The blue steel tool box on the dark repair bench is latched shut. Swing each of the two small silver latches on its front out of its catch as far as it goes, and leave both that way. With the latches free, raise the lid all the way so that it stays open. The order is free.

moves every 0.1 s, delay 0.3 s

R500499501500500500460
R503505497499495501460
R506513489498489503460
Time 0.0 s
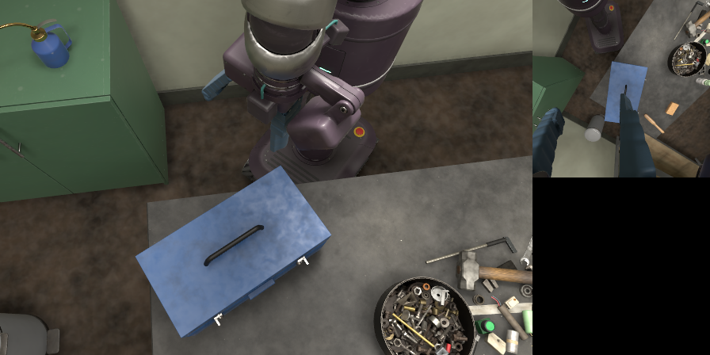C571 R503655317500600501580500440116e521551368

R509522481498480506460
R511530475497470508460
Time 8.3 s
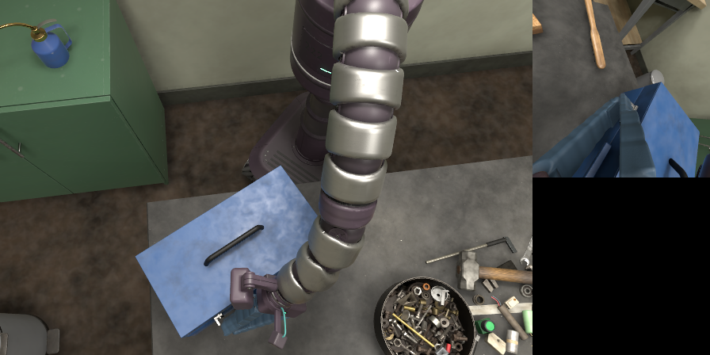C571 R478754247442574467420441509000e534647310

R490510494
R493511497
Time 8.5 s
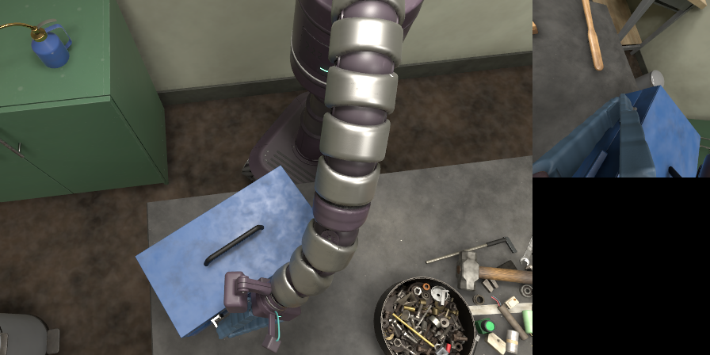C571 R476755245442574467419442510000e532649309

R496510499499500501500
R497508499
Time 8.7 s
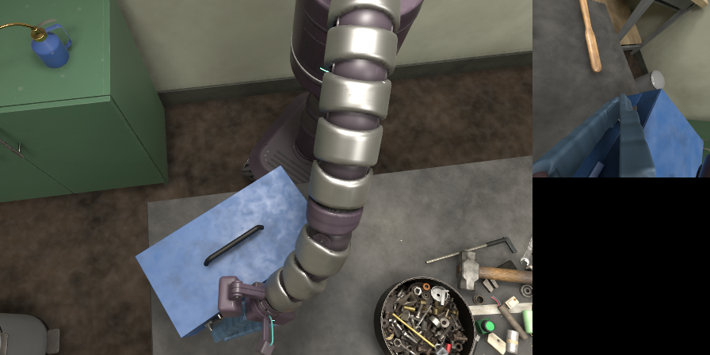C571 R473757244442575467419442510000e530652309

R499506500
R499505501
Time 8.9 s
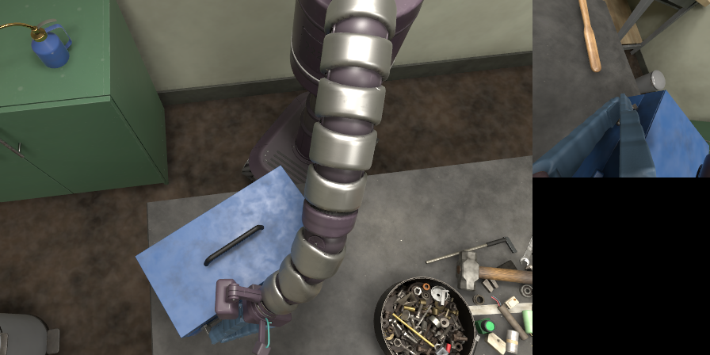C571 R472760243442575467419442510000e529656309

hold
hold
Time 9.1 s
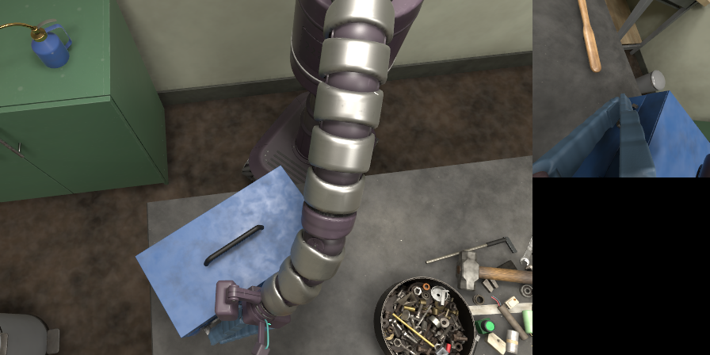C571 R471761243441574467420441510000e529659309

R502488499500500500530
R505475498499500499500
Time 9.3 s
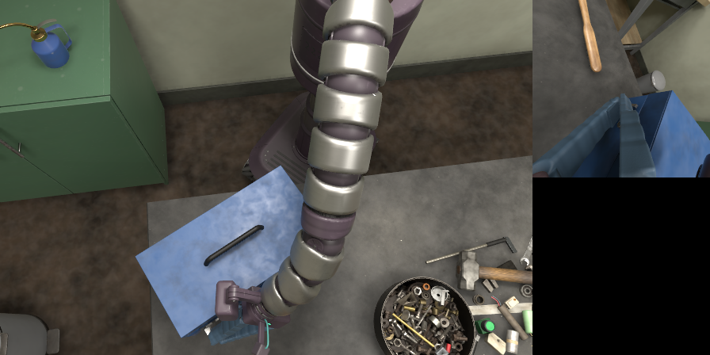C571 R471762242441574467420441510000e528660309

R507461502496502496500
R507454507493505492500
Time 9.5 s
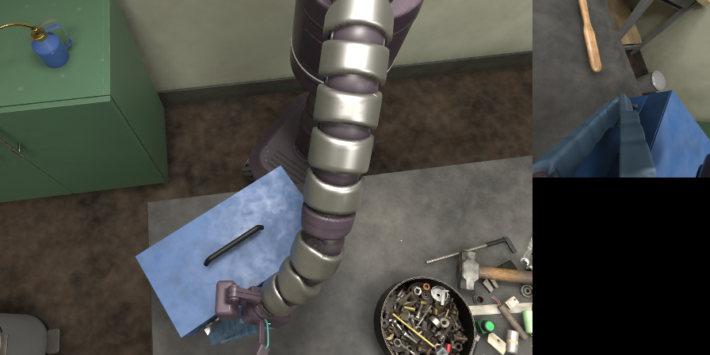C571 R471762243441574467420441510000e528660309

R506456515491507486500
R504464522490508481500
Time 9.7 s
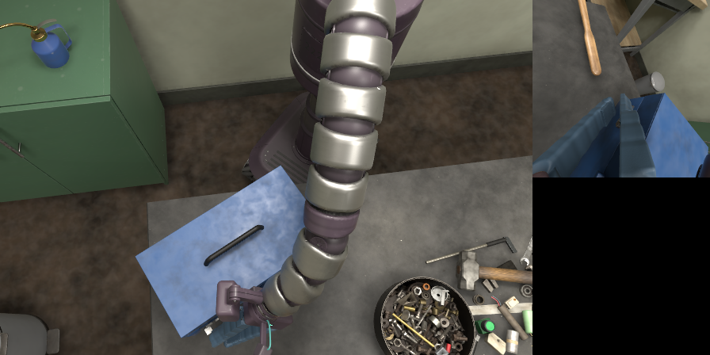C571 R473756242442574466419442511022e529656308

R503472525489507479500
R503477526489507478500
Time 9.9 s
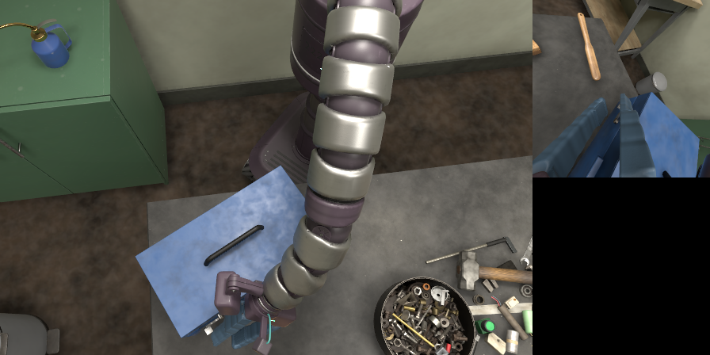C571 R475746243446575462416449518030e529644310

R503482526491506479500
R502487522493505483500
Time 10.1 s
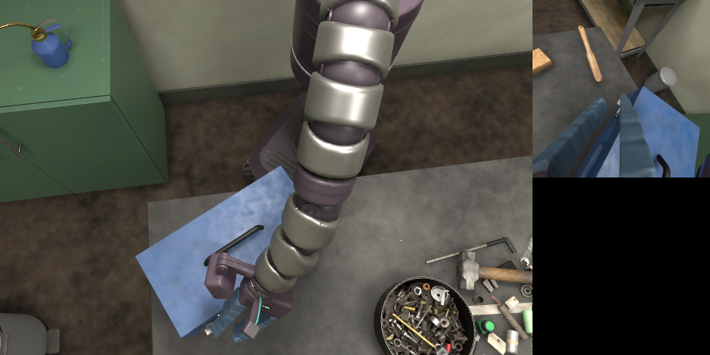C571 R476739247455578458411463527030e524631314

R501491518495504485500
R501493518496503486500
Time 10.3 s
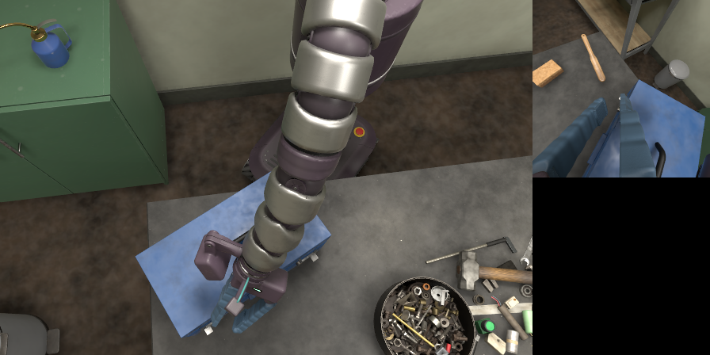C571 R476735252464581453408479534030e519623320

R501493518495503487500
R502491522493504482500
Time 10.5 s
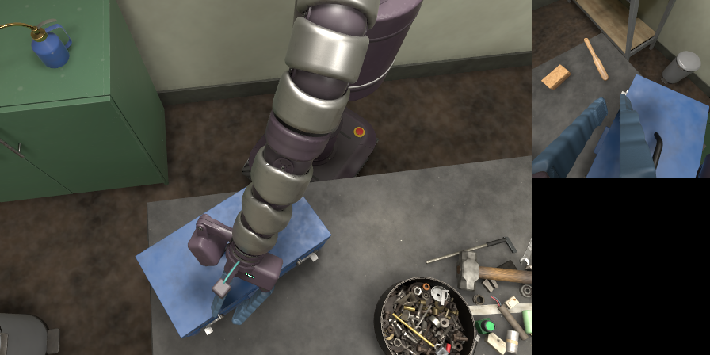C571 R477733256471582450408490538030e517619325

R502490529491506475500
R502491534491507472500
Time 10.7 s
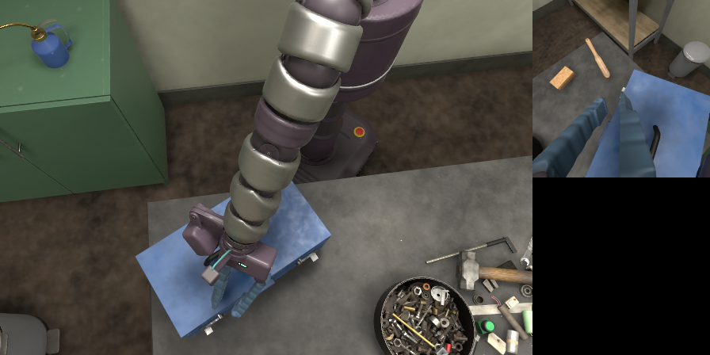C571 R477732260478583448409501540030e514617329

R504492534491506471500
R506495536492505469500
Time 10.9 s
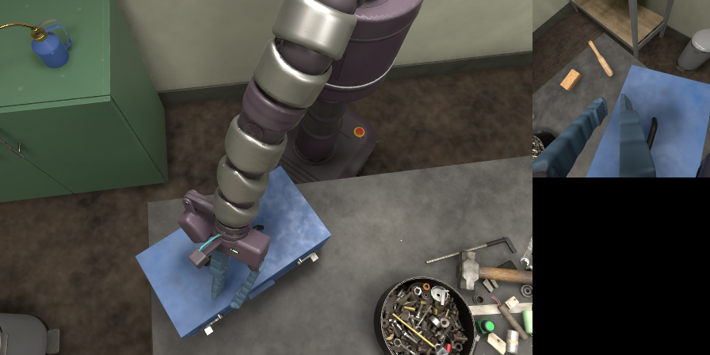C571 R477730265487582444411516544030e512616333

R505496536493504469500
R504499539494504470500
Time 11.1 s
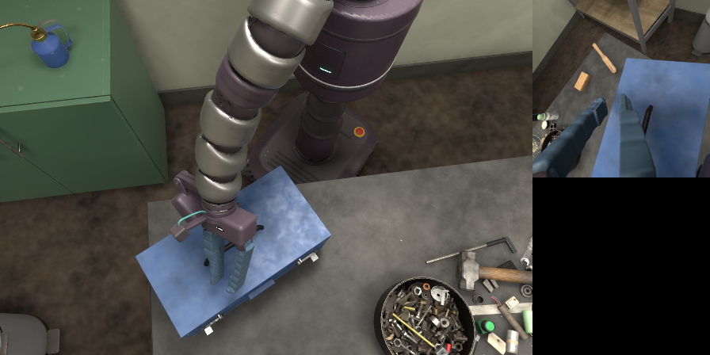C571 R477728272499579438419536547030e503614339

R504503541494504471500
R504509535496502476500
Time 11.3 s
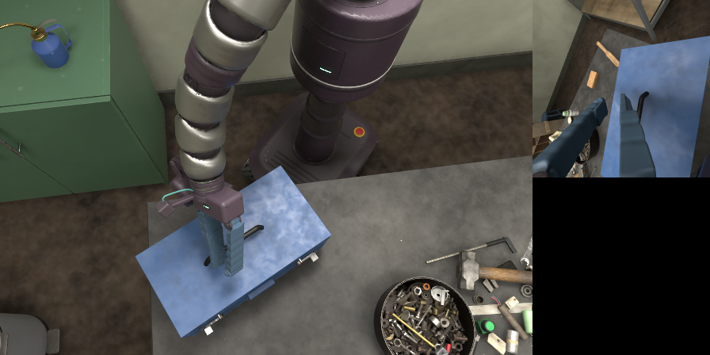C571 R478727280513574433432555548030e491614346

R504513526497501481500
R505513514498500487500
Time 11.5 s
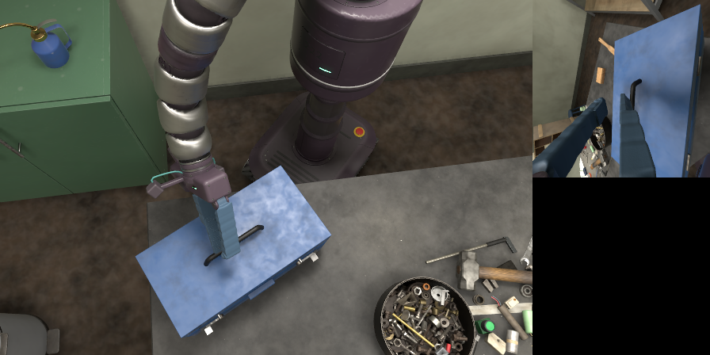C571 R478728288525567430447570548030e478617354

R503510505498500493500
R503504501
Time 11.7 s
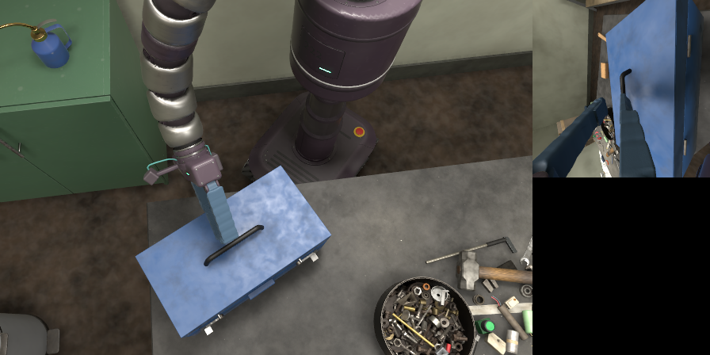C571 R479730295534561428460579547030e468623362

R503502500
hold
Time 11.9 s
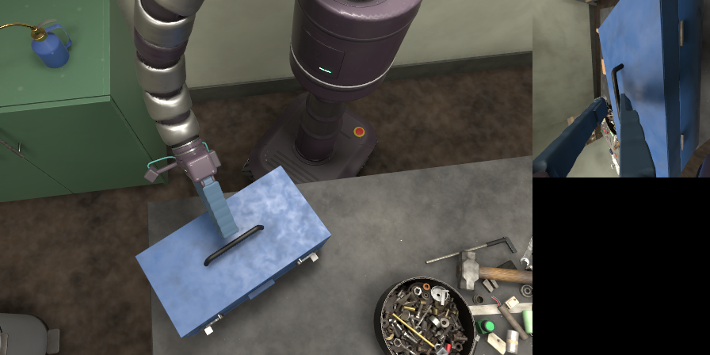C571 R479733297538557427467582546030e462630367

hold
hold
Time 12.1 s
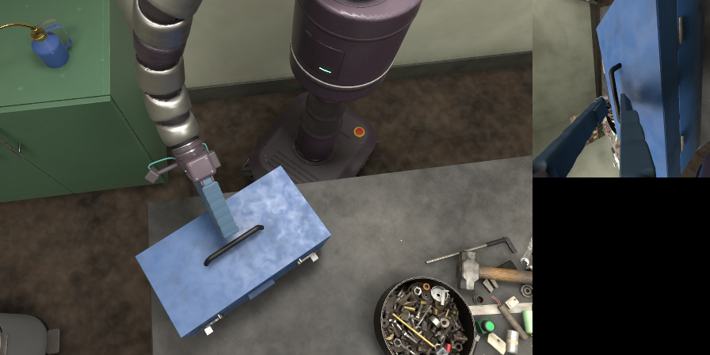C571 R480734297539556427468583546030e460633368

R501498501
hold
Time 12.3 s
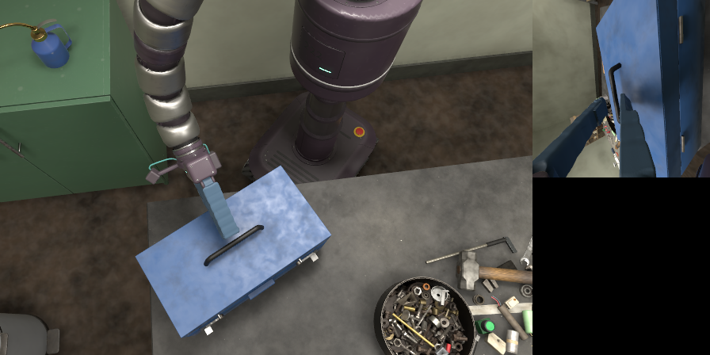C571 R480735297539556427468583546030e460633368

hold
R502499500
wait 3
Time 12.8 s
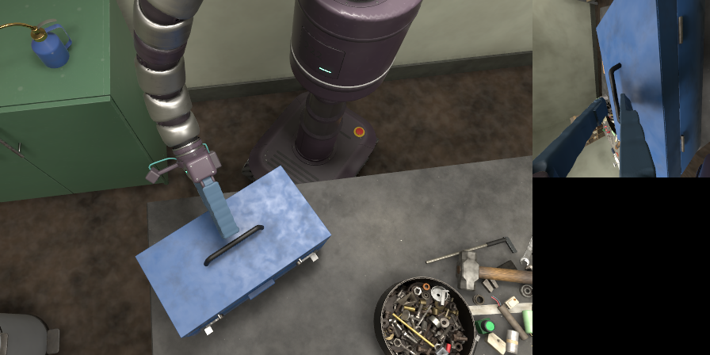C571 R480735297539556427468583546030e460633368

R506504491500500499500
R510509482
R510508482500501500500
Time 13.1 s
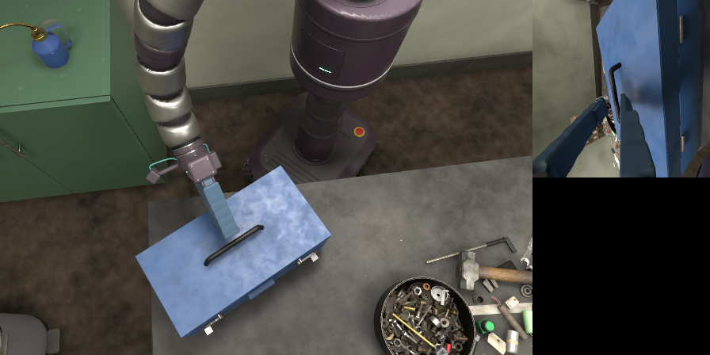C571 R480735297539556427468583546030e460633367

R507504487
R505501491
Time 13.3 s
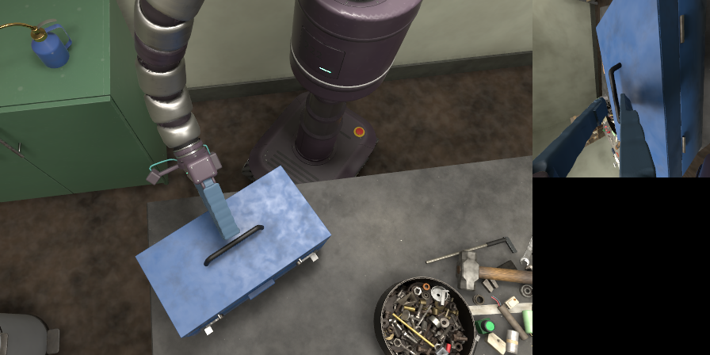C571 R481736296540555427469583546030e461635366

R503499495
hold
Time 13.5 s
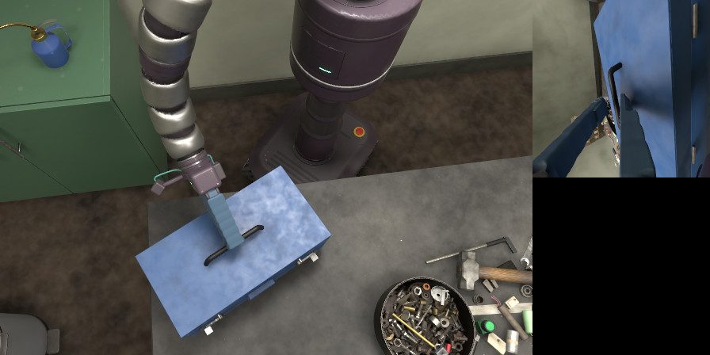C571 R483738291540555427470583546030e462637363

hold
R501499500500500500479
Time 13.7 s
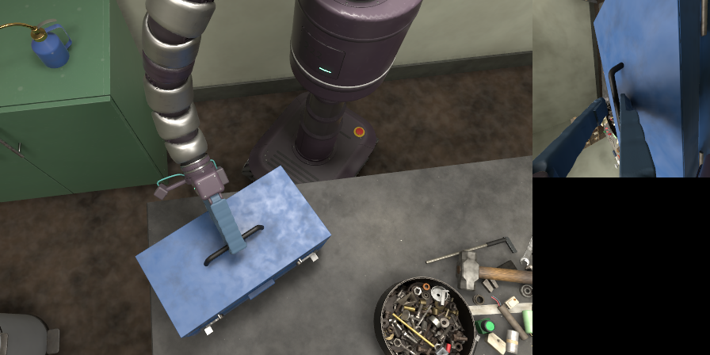C571 R484739289539555426470583546030e463638362

hold
R501498500
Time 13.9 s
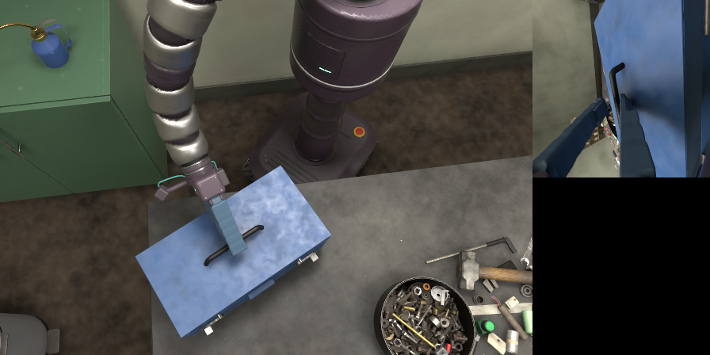C571 R484739289539555426469583546030e464638361

hold
hold
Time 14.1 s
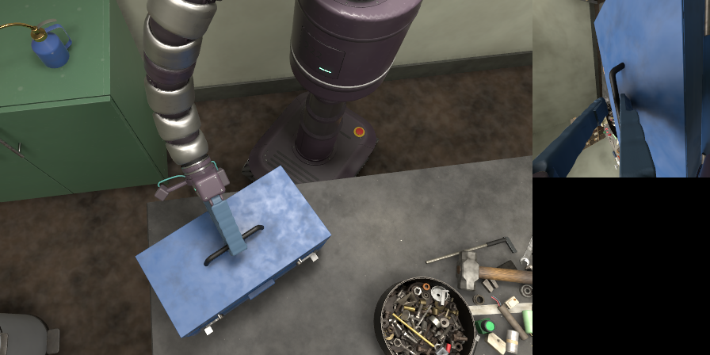C571 R484739289539555426469583546026e464638361

R500493502500501500497
R498487505
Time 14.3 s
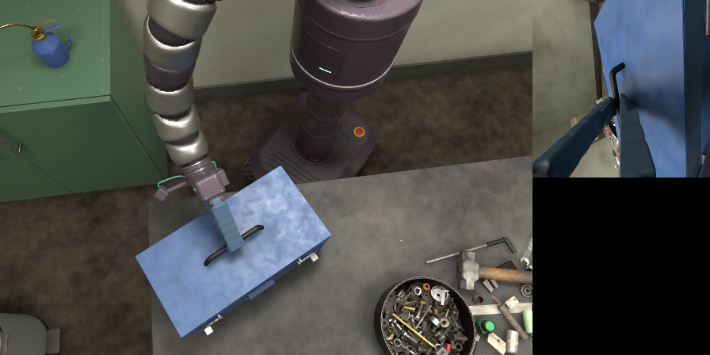C571 R484739289539555427469583546012e464638361

R495481511
R491479515
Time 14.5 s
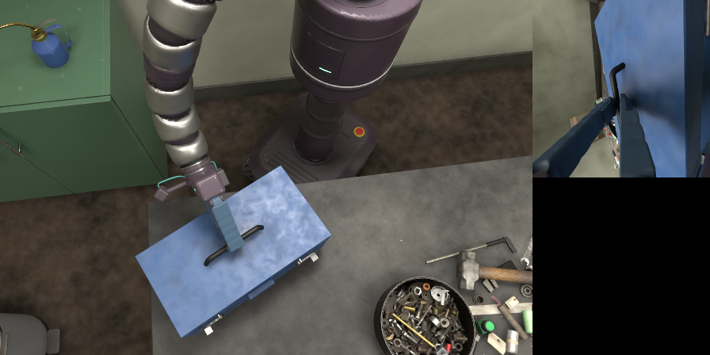C571 R484739289539555427469583546011e464638361

R488476520500500499500
R486477524499500498500
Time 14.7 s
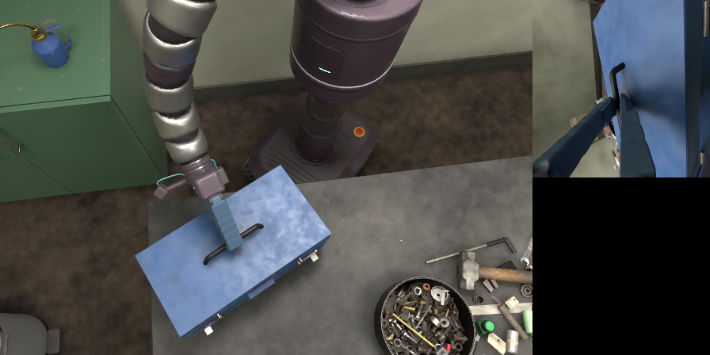C571 R484737290539555426469583546011e464636362

R484480527495500496500
R483484528490500493500
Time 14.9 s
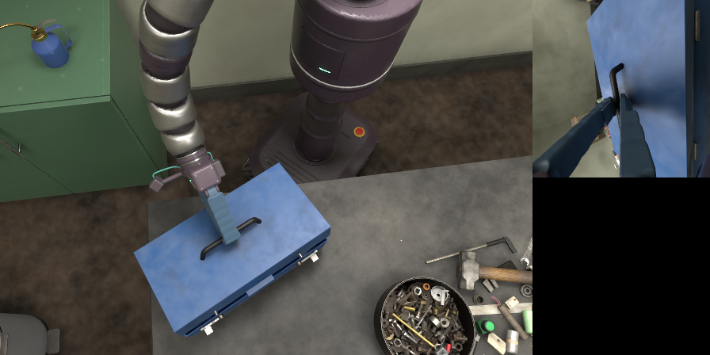C571 R482733293539555426469583546012e463632364

R482488529488500491500
R482491529487500490500
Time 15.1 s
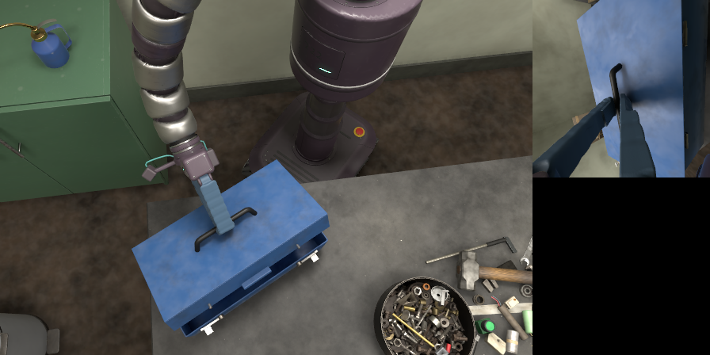C571 R478729298539554426469584545011e461629369

R481495530487501491500
R481500531488501492500
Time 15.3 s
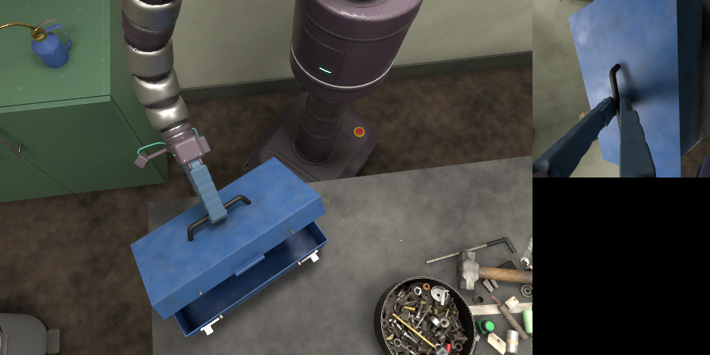C571 R474726304542547422473588539011e454632378

R481505531492501494500
R483509528497502498500
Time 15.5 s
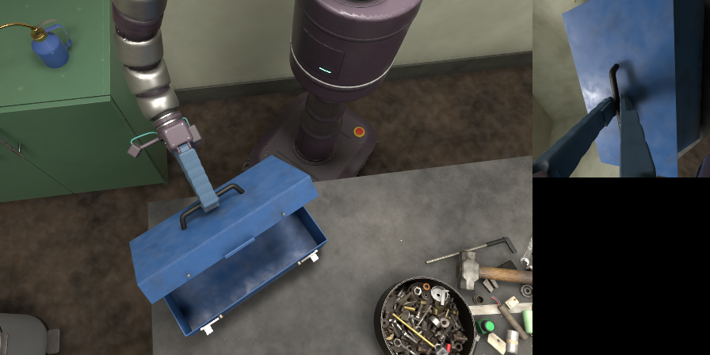C571 R470725310546536419480593529011e446640389

R485512524
R487513520
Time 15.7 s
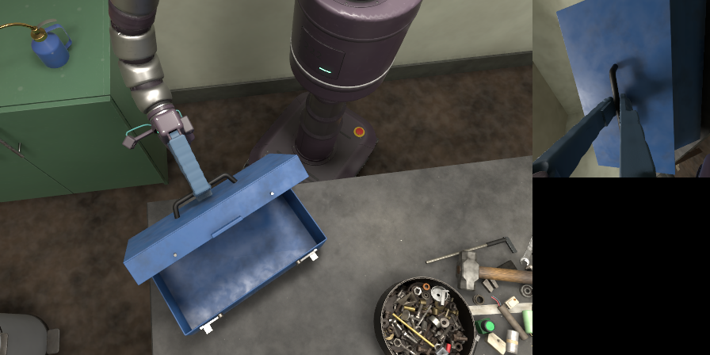C571 R466725316548524416486597520011e440651400

R489512517500501500500e494515516
R492511513
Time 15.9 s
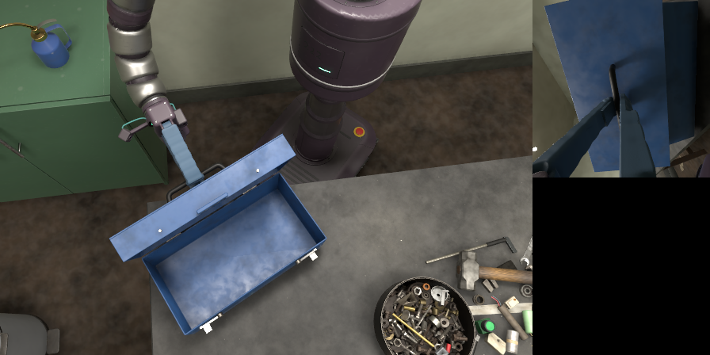C571 R462728322548520415488598517011e437657408

R495508509
R497505506
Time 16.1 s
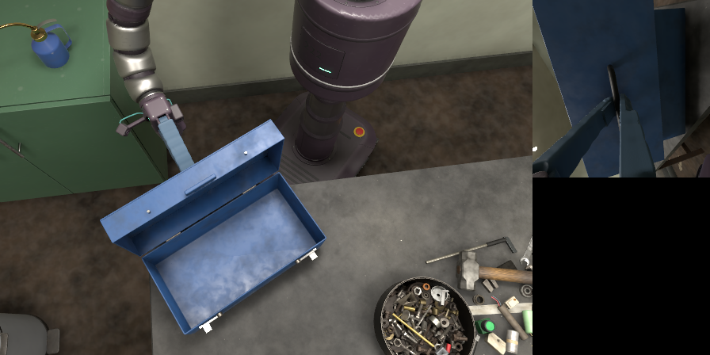C571 R459731327548521415488598517010e436661413

R499502504
hold
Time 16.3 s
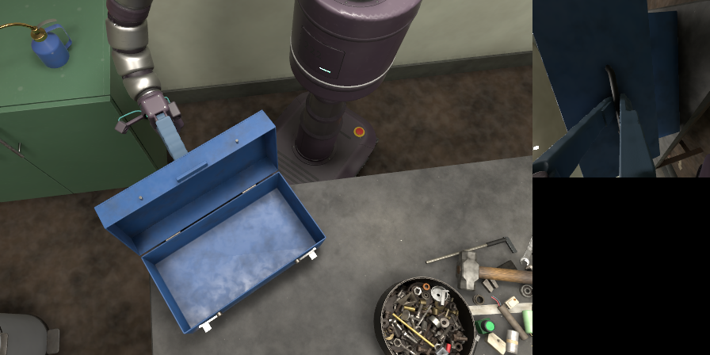C571 R457734330549520415489598516010e435665416

hold
hold
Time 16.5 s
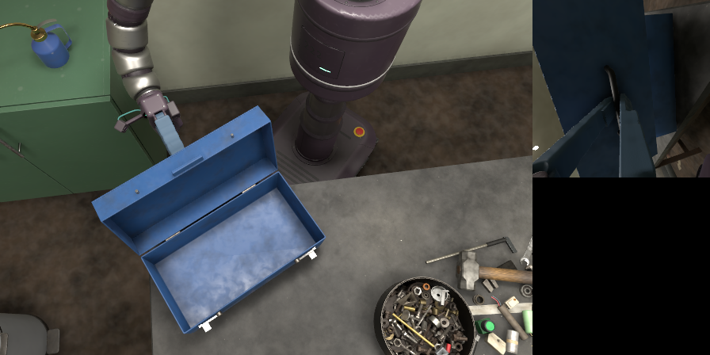C571 R456736331548520415489598517010e434666417

R501499500500501500518
hold
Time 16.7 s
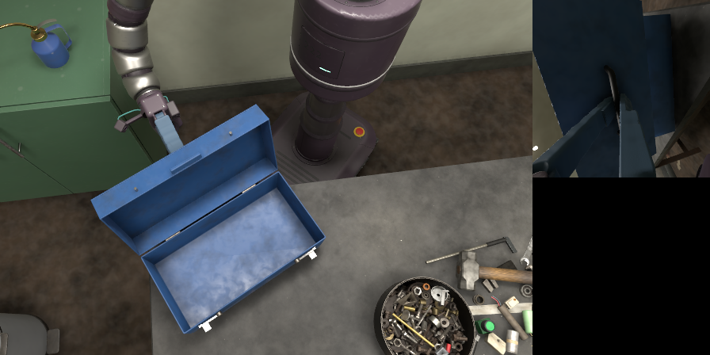C571 R456737331548520415489598517010e434667417

hold
hold
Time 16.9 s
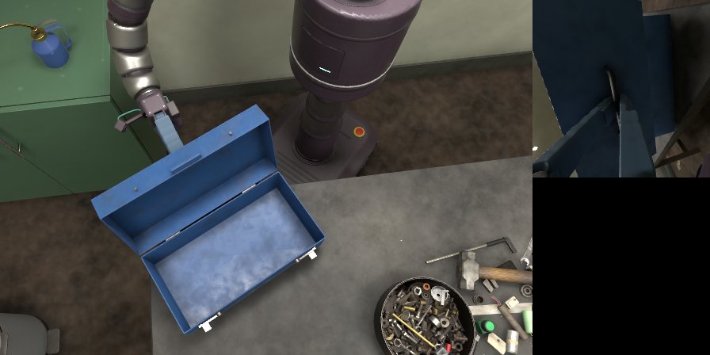C571 R456737331548520415489598517010e434666417

hold
hold
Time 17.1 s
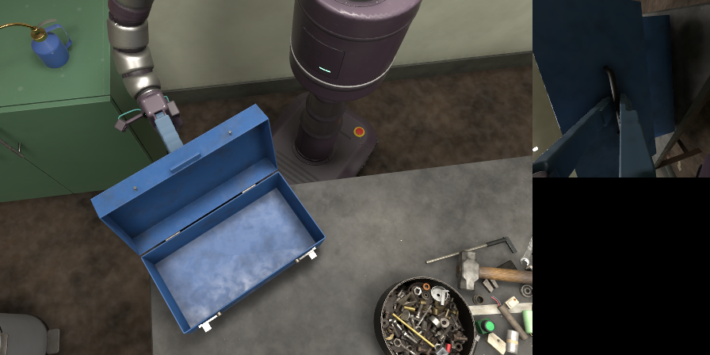C571 R456737331547520414489598517020e434667418

R502500502
R499503506
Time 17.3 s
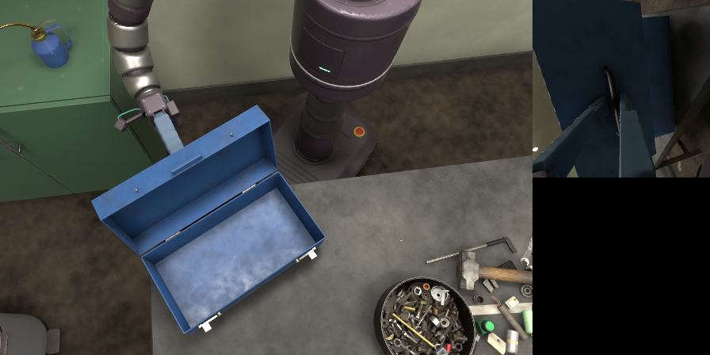C571 R455737331547520414489598517027e434667418

R495502513
R490498521
R486494527502500502500
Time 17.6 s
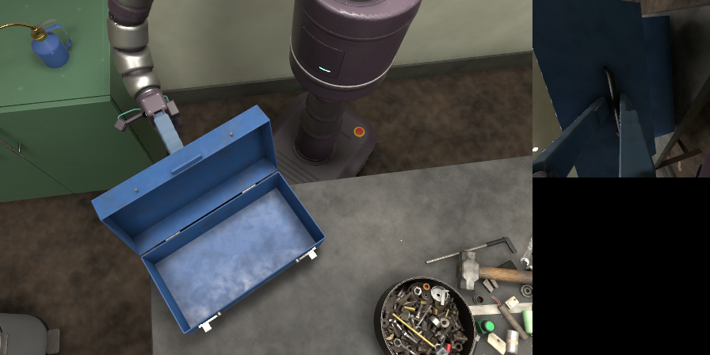C571 R455737332547520414489598517028e434667418

R484491529506500504500
R484487527509500506500
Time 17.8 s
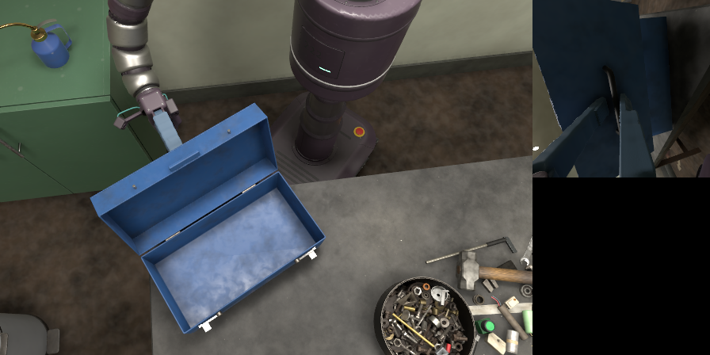C571 R454738334547520414489598517028e434668421

R486483525510499507500
R488482521509499506500
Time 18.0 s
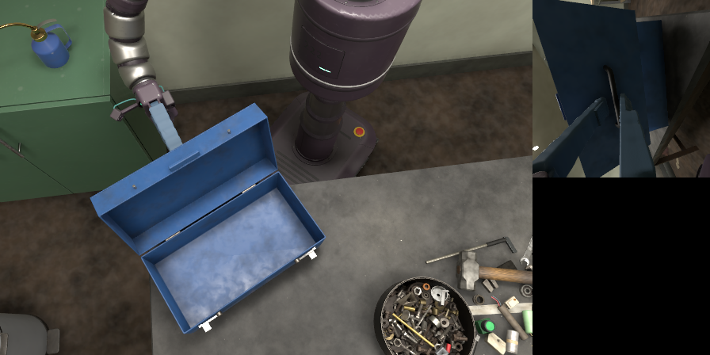C571 R451737340547521414488598518028e433667425

R490484515506499504500
R494489510504499502500
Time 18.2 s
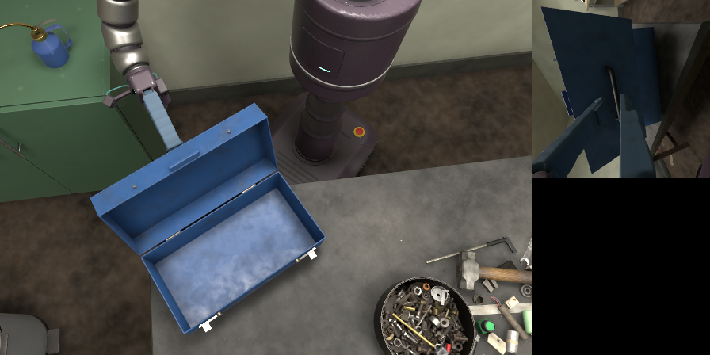C571 R447735346545529416484596524028e432658428

hold
R501497501
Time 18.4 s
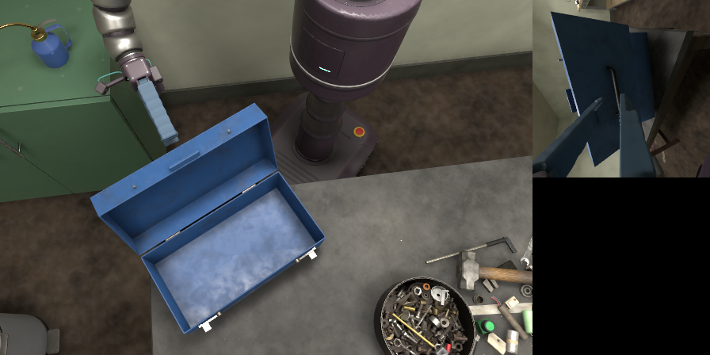C571 R444731351543537418480593531028e432648429

hold
hold
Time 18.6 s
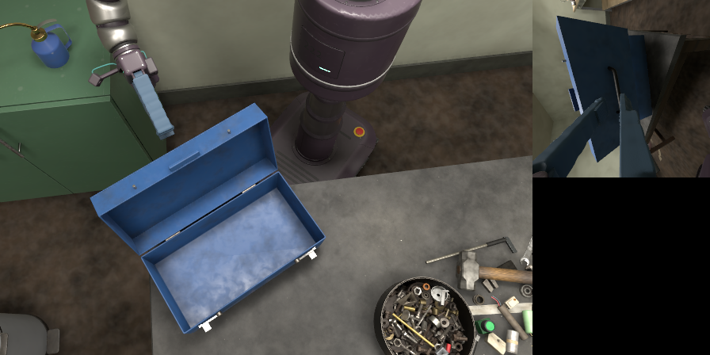C571 R442729353543540419478591534028e432644430

hold
hold
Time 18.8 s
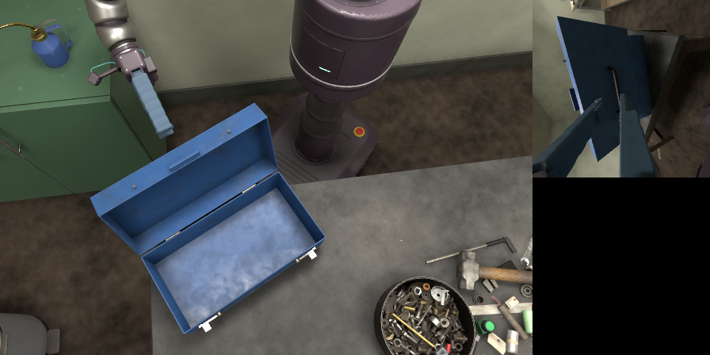C571 R442729354543541420478591534028e432644430

hold
hold
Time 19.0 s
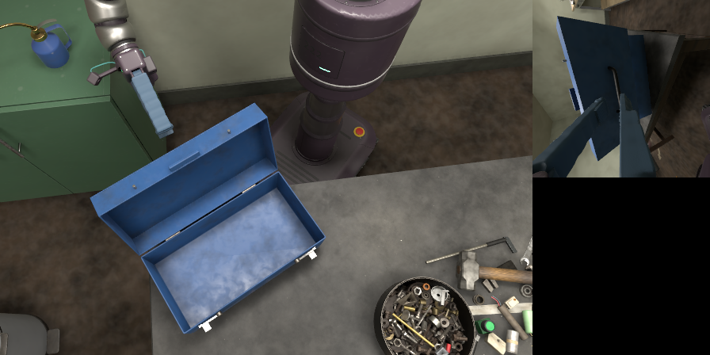C571 R442729354544540420478591534028e432644430

hold
hold
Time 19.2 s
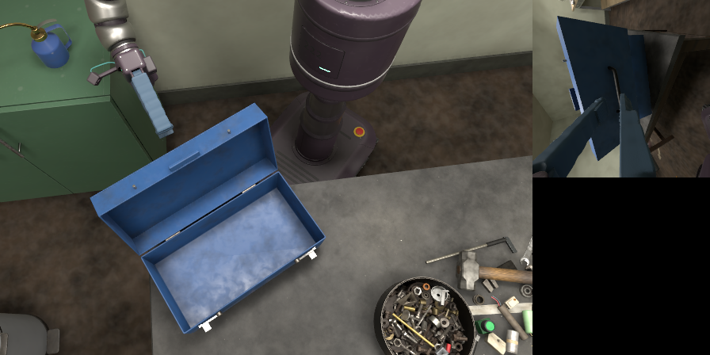C571 R442729354544540420478591534028e432644430

hold
hold
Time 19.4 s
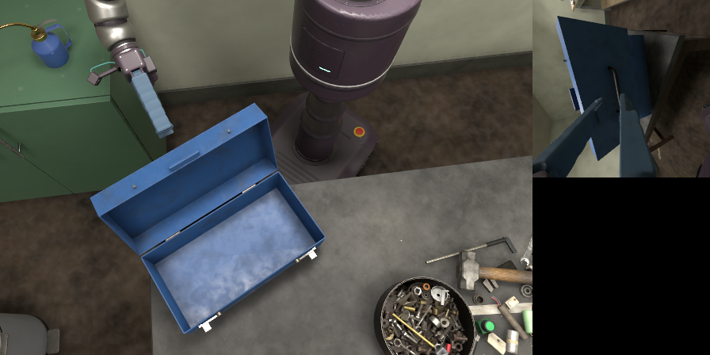C571 R442729354544540420478591534028e432644430

hold
hold
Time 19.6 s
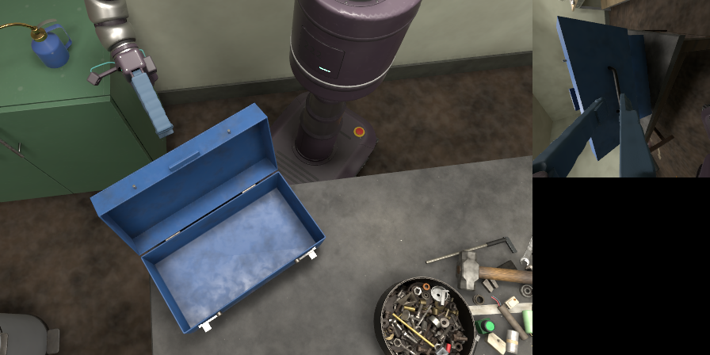C571 R442729354544540420478591534028e432644430

done
